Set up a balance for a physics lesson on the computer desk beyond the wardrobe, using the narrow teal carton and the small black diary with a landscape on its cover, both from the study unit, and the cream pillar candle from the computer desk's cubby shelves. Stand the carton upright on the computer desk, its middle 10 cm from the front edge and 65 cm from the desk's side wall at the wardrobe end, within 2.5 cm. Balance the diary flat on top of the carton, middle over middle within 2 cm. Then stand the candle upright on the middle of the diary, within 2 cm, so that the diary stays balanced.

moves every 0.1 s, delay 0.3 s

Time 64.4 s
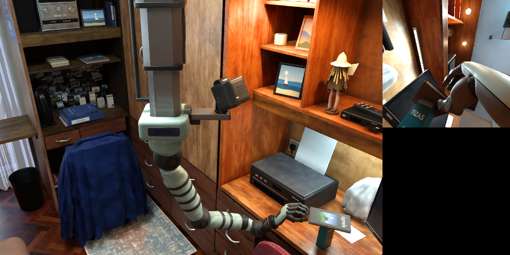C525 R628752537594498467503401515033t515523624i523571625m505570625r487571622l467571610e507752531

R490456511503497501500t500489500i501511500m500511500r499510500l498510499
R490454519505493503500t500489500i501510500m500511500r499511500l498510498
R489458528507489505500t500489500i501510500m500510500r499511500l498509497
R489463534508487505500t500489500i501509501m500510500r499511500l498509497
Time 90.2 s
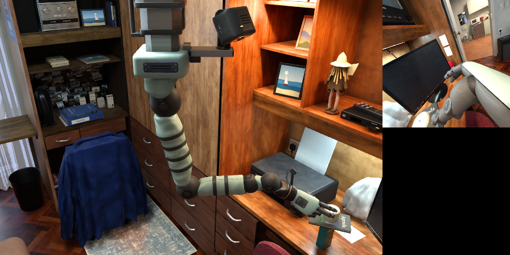C525 R630710502576553538544500410087t515496624i525598625m505598626r489540566l473538559e497699518

hold
hold
hold
hold
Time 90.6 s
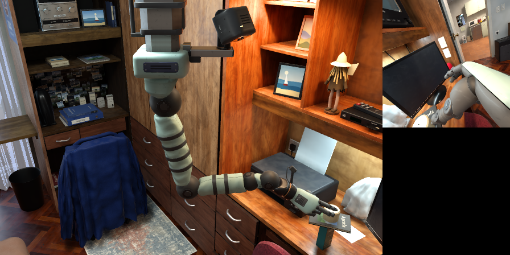C525 R629708502577553536543499410087t515496624i525598625m505598626r489540566l473538559e497699518

hold
hold
hold
hold
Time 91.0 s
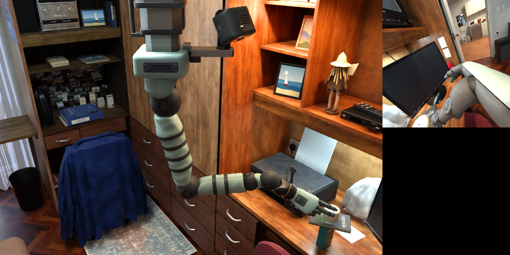C525 R629708502577553536543499410087t515496624i525598625m505598626r489540566l473538559e496699518

hold
hold
hold
hold
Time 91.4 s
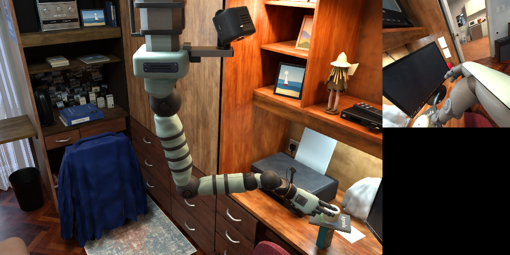C525 R629708502577553536543499410087t515496624i525598625m505598626r489540566l473538559e496699518

done
